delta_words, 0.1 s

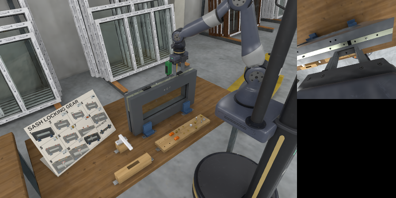R 154 566 1088, 0 100 -1, 80 0 59, 53. Base. Camera 1629, -3 57 82, 100 6 0

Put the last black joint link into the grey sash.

R right 4 down 6 away 17 tipaway 0 close 10 B500500500
